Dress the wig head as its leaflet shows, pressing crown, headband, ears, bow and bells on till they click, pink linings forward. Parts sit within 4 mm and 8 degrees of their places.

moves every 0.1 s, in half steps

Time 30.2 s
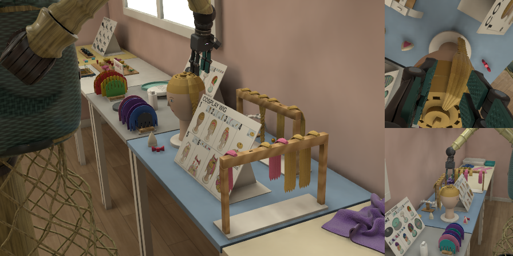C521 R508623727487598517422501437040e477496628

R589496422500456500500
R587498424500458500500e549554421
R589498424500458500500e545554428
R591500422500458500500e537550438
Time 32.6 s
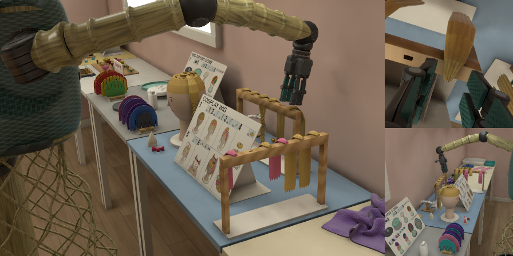C521 R585638659479597488550500413040e504545598

R500528502e504518499
R498518500e503514495
R500510500
hold
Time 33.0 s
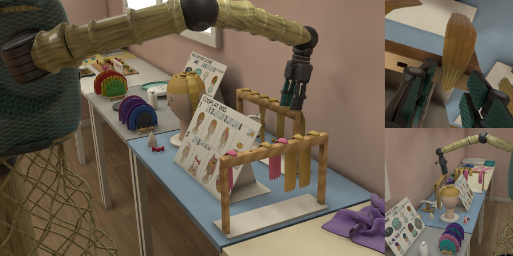C521 R585642659479597488550500413040e505548598

hold
R498498500500498500460
hold
hold
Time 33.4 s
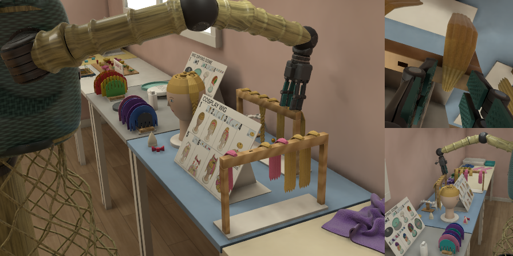C521 R585642659479597488551500414040e505548598

hold
hold
hold
hold
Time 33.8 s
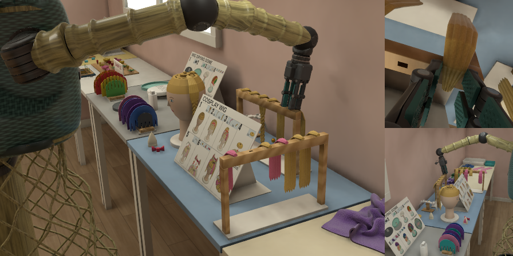C521 R585642659479597488551500414027e505548598

hold
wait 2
R500476500
R500454502
R499434504500502500500
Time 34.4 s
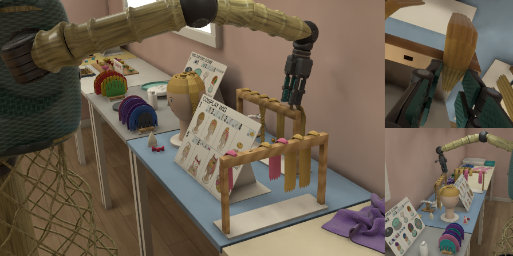C521 R585636659479597488550500414027e504546598

R498424509500506500500
R498404517500510500500e488460503
R495390524500512500500e487456507
R492380527500514500500e482448512
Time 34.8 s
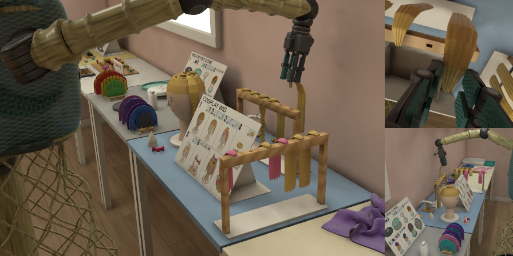C521 R584614663479597490544500410027e502537599

R484380530500516500500e481446515
R475382534500518500500e478444513
R464388539500520500500e476442510
R446402543500522502500e472440502
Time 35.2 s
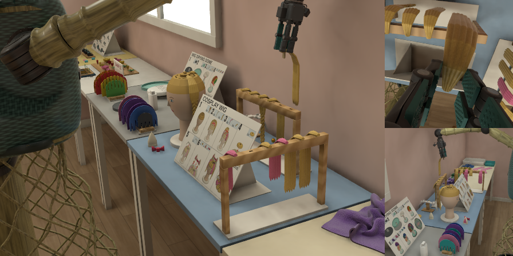C521 R579592669478597493532500405027e497524601

R425418550500522502500e470438493
R408444556500520500500e469440482
R397470559500520500500
R390494558502518501500
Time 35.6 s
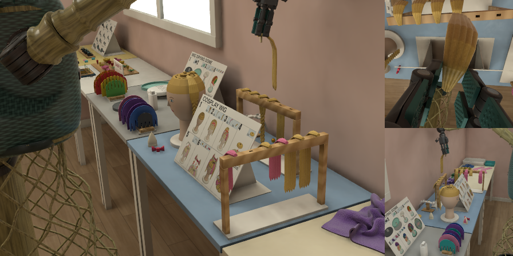C521 R558579683478598496515499401027e490510598

R393510560502518501500
R396524565502516501500e482472500
R404534572500514502500e489484515
R418546579500512502500e495492532
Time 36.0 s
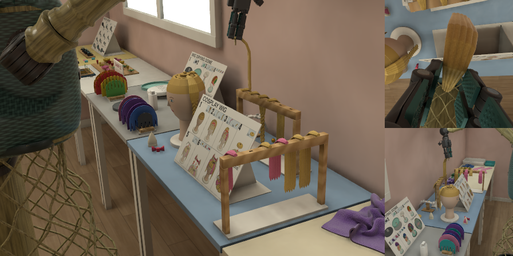C521 R536585697478598499504500400027e485503599

R428556587502512500500e499498548
R437562591502510500500e503508559
R442564594502508500500e506514569
R444564593502506500500e505518573
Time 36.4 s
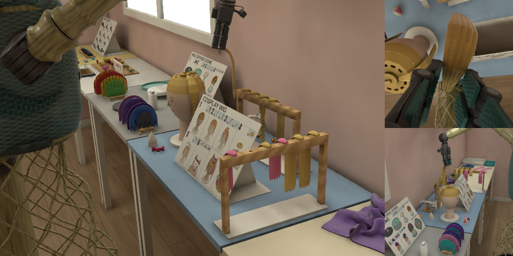C521 R523598717478598501497500400027e485504611

R442564596502506500500e502520578
R442564596502506500500e500524580
R444564593502506500500e500526580
R446562584502504500500e497526575
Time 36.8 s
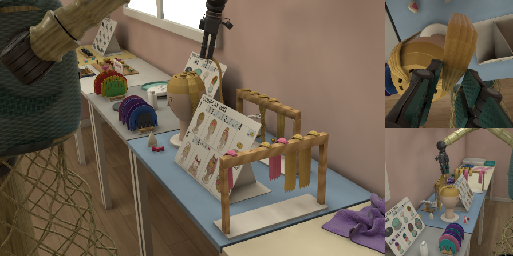C521 R511611737479598502493500400027e485508629

R449558573502504500500e495526569
R457546553e497520548
R466534530
R472528513
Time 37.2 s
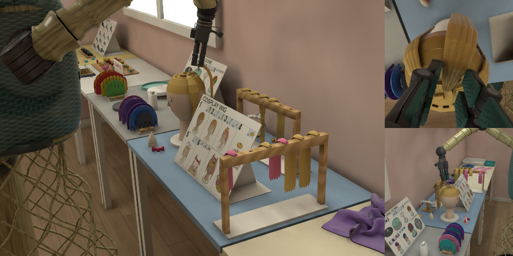C521 R503620747479598503491501400027e484512640

R476524503
R486512501
R494504501
hold
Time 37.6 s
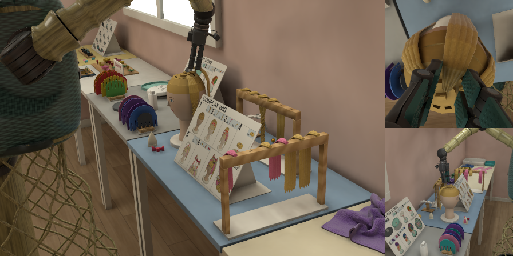C521 R500623747479598503491501400027e484513642

R500500500
hold
R500500500500502500500
R498500500
R494502499498500499500
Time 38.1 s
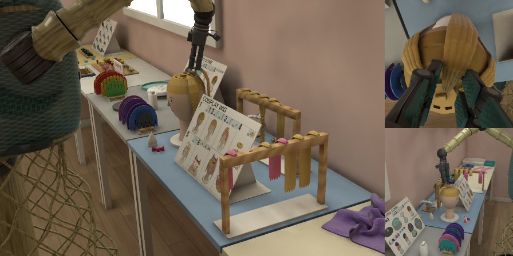C521 R500623747479598503490501400027e484513642

R490504502496498499500
R492506502
R496508501
R498510500
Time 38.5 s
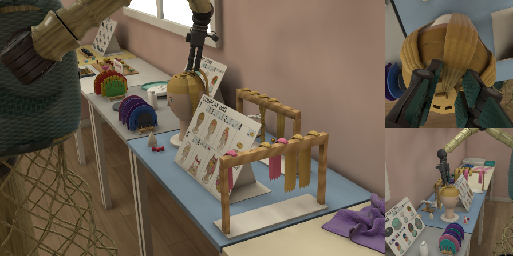C521 R499624747479598501491499400027e483513643

R498512500
R499512502
R500512500
R500510500
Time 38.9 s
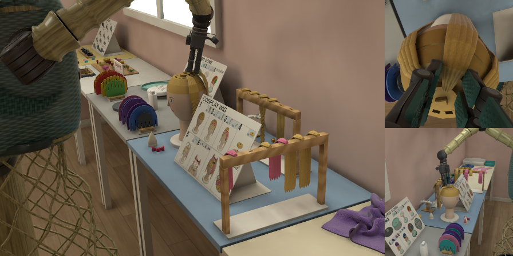C521 R499627747479598501491499400027e483514644

R500510498
R500510498e506510499
R500508500500500500510
R500504500500500500507
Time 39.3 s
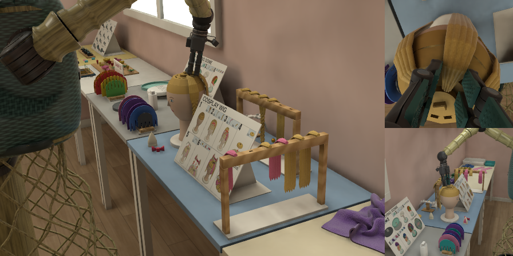C521 R499629747479598501491499400031e484516644

R500502500
hold
hold
hold
R500484500
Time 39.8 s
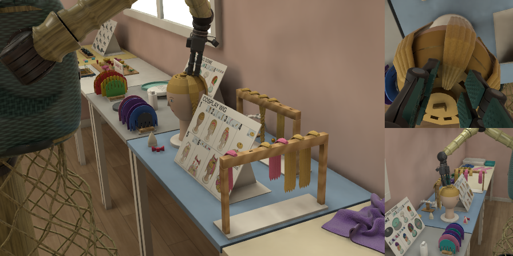C521 R499630747479598501491499400035e484516644

R503470497500500500506
R519470483500496500500
R537478467500492500500
R564482446500488500500e521506450
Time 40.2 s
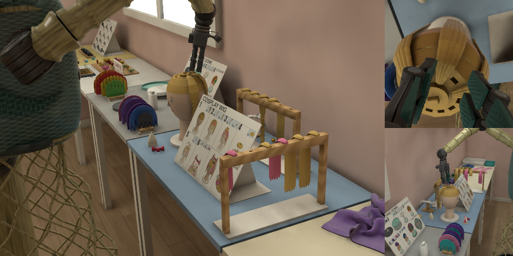C521 R503624744479598501494499400041e484513640

R580484430500484500500e529514440
R589486424500482500500e527516440
R589488424500482500500e524516445
R587490424500480500500e523520448
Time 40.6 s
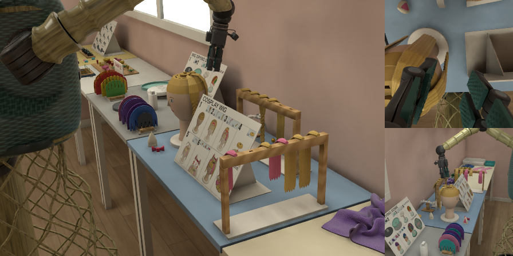C521 R521621728479598498507500400041e490516627

R587492424500478500500e522522452
R587500422499474502500e521528458
R584508421499470502500e524534462
R583520423499470502500e523540466
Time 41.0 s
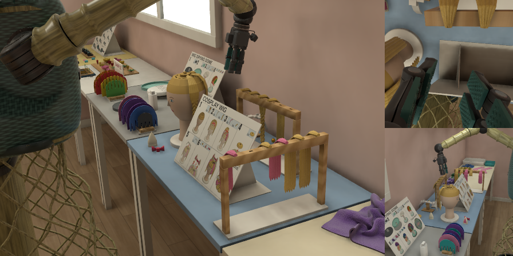C521 R540621711478597494526500403041e495523617

R585526425498474500500e520540473
R586532427498478500500e519544477
R584534429500482500500e520544479
R579536433500484498500e517542484
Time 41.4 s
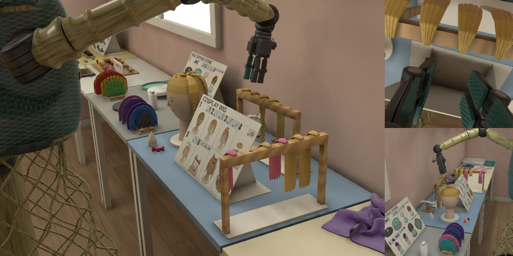C521 R558627694477597490542501409041e500532611

R570534441500484498500e514538491
R550528460500488498500e511532495
R530522479500494498500e508522500
R512514491
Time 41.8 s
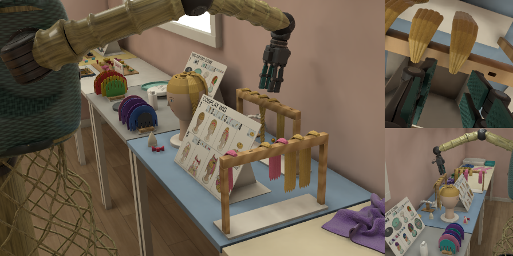C521 R570633684478597489550501413041e502540609

hold
hold
hold
R500516502
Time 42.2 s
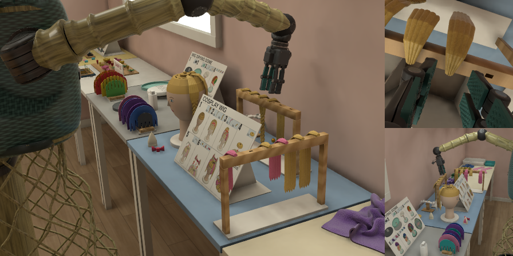C521 R570634684479597488550500413041e502540609

R500532502
R500536500
R500528500
R500518500
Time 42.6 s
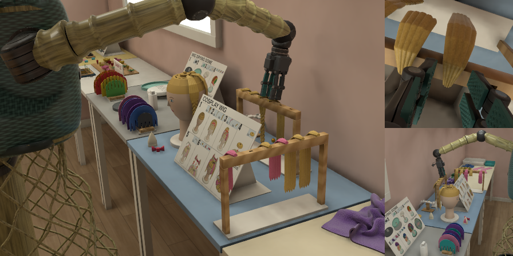C521 R570640684479597488550500413041e503543610

R500510500
hold
hold
R498498500500500500460
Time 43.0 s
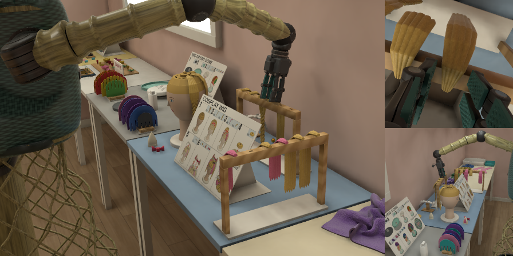C521 R570642684479597488550500413041e503544611

hold
hold
hold
hold
hold
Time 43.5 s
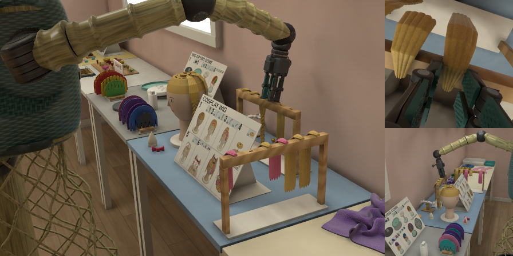C521 R570642684479597488550500413027e503544610

R500478500
R502454501e495482495
R511442504500504500500e496484501
R523446509500510500500e494490512
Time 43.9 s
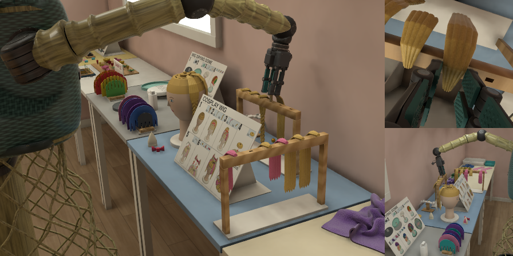C521 R571634684479597489549500413027e503541610

R531448530500516500500e496500536
R535450552500520500500e497514558
R513456575500516498500
R487466593500510498500
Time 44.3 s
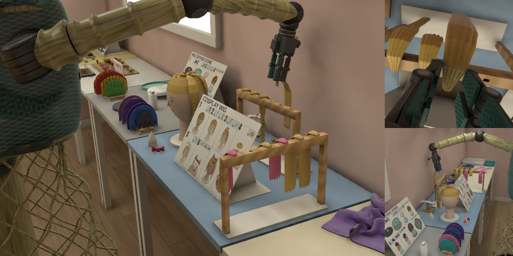C521 R577624692477597492538501408027e502542621

R463472605
R451478608500498500500e481498568
R440482606500496500500e481496562
R434486606500494500500e479496560
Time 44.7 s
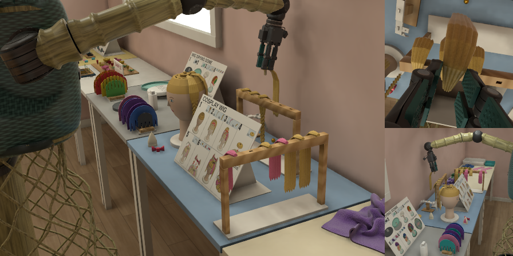C521 R567618717478597491537500407027e498541637

R427486603502494500500
R422488596502496500500
R413488586502496500500
R403492576
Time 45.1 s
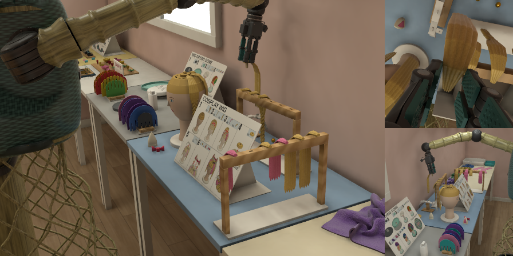C521 R551616738479597491541500409027e493537648

R394496557502500500500e483462506
R387500545e487460495
R383504535e484456491
R380506532502500501500e483458498
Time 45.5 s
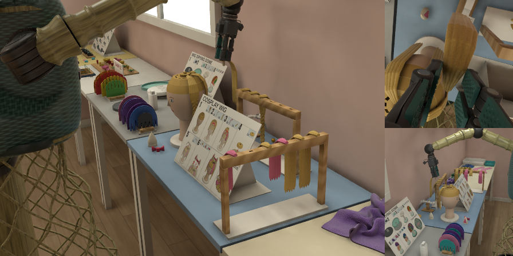C521 R527616749480598492541501409027e489528650

R385508527e484464500
R396512522e484472504
R420514510e490482502
R448518498e497490497
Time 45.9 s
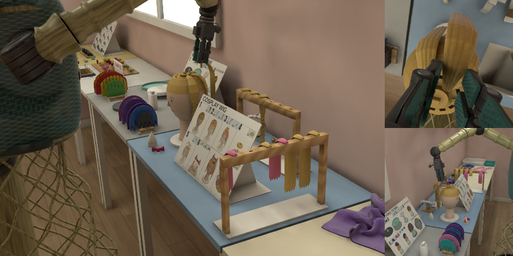C521 R505619754480598492541501409027e485522650

R467520491e500494492
R477520491e503498493
R487512495e501500498
Re500500498
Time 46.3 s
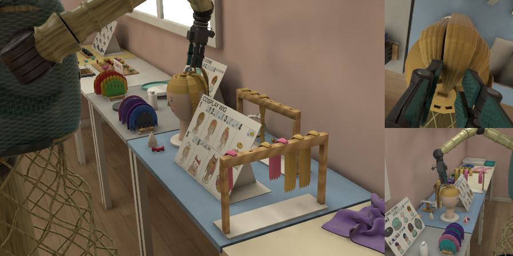C521 R500623753479598492541502409027e485521649

R500500500
hold
hold
hold
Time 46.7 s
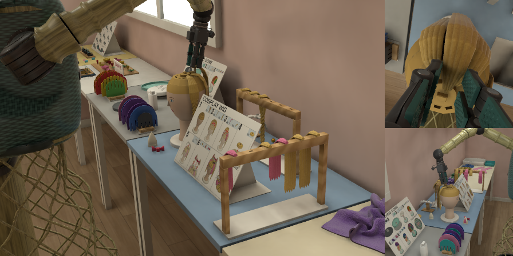C521 R499623753479598492541502409027e485521649

R498500499500500498500
R493502497498500499500
R489504498498500499500
R491506498498498499500
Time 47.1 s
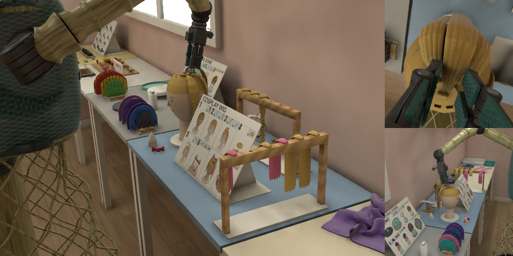C521 R498624753481598491541500409027e484520650

R496508499
R498510500
R500512500
R500510500
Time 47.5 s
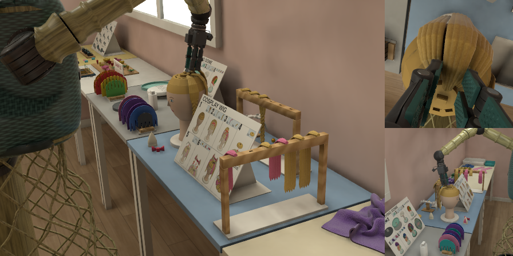C521 R498626752481598490542499409027e484521651

R500510500
R498510500
R498510500500500500510
R500506500500500498507
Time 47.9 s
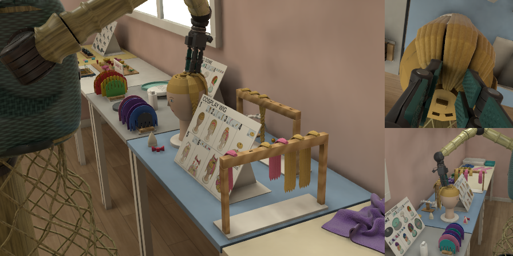C521 R498628752481598490542499409035e485522651

hold
hold
hold
hold
R501482498e502496491
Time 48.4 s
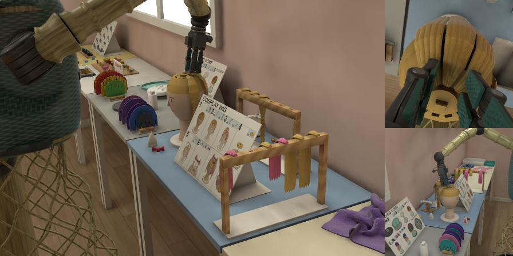C521 R498628752481598490542499409035e484522651

R507462494500500500506
R528450479
R551448462500498500500
R575452444e516490447
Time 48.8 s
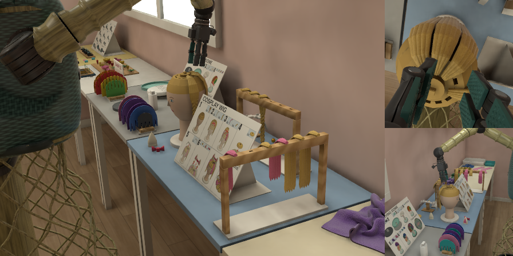C521 R504619748482598490542499409041e485518646

R591462432500498502500e523500441
R598480426e526510443
R598498426498496500500e526520451
R598514428498494500500
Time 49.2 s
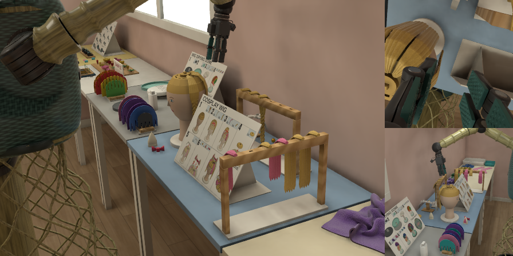C521 R524614732481598490544500410040e490520633

R598526428499492502500
R598536428499492502500
R593546431e529550473
R583558440498496500500e528556479
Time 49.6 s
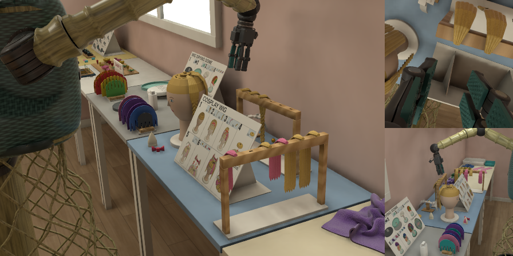C521 R545621717479597489548500412041e496529626

R569566451e524556488
R545558471
R523544484
R507522496
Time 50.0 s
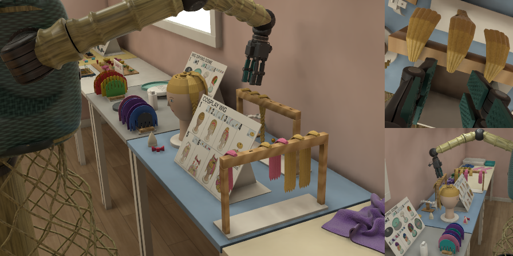C521 R556633709478597488549500413041e500538625

hold
hold
R499498502500498500500
hold
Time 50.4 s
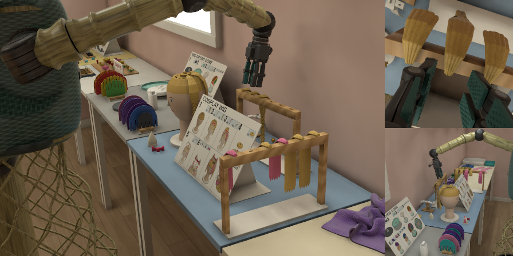C521 R556634709479597488550500413041e500539625

hold
R500516500
R500532500
R500536500
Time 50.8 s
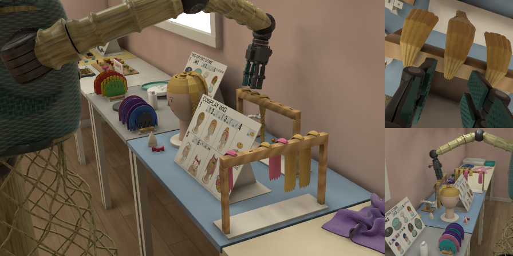C521 R556637709479597488550500413040e500540626

R500530500
R498518500
R498508500
hold
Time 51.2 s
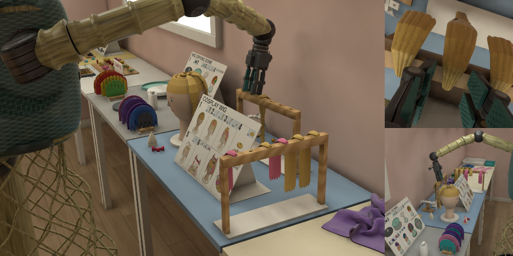C521 R556641709479597488550500413041e501542626

R500502500500500500460
hold
hold
hold
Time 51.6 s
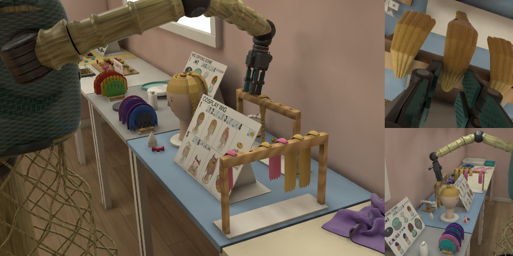C521 R556642709479597488550500413028e501543626

hold
hold
R498478500e498492492
R500458502e496484493
R508450506
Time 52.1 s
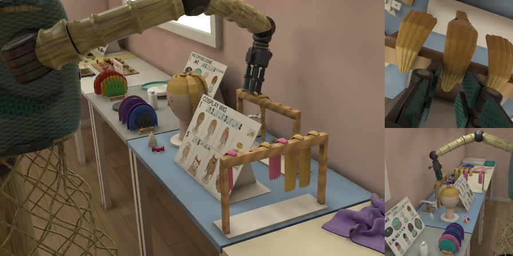C521 R556637709479597488550500413028e501541625

R520456514
R536460533500496500500
R549462550500492500500
R536462559500488498500
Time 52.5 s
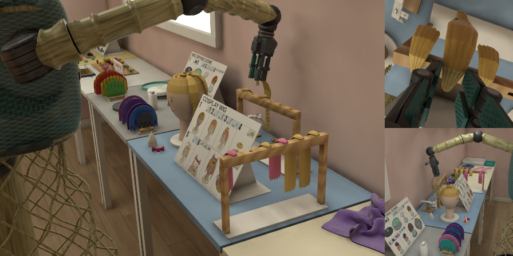C521 R563628715478597487552501415028e499543635

R510458561501482498500
R472452564501474498500e480490548
R439448563501466498500e481466531
R416450563500462498500e476448520
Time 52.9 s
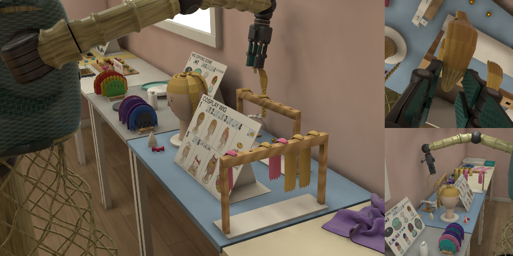C521 R559618729482597484567500426028e495541646

R403454559500464500500e475444514
R399462558502466500500e476448512
R400468556502468501500e476458514
R399478562502476501500e477470526
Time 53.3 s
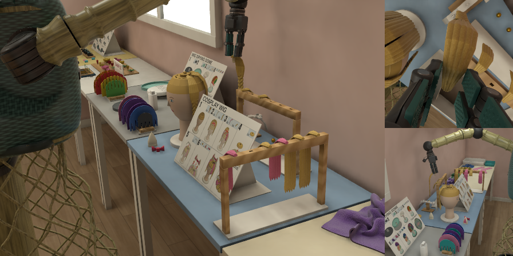C521 R538610742488597481584500446028e489530649

R401486568500486502500e474478537
R400490572500490502500e471482542
R397494569500488502500e471486542
R397498561502480500500e474488539
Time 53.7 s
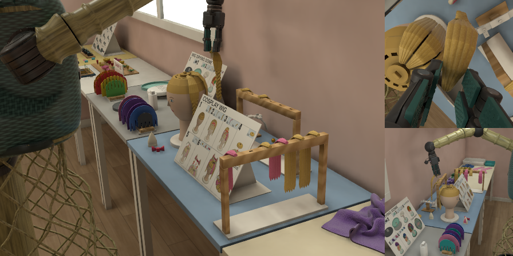C521 R519608755489597480589500454028e483525658

R395502553502470500500
R403512541500458502500
R416518526500448502500
R430522510502444501500e495496505
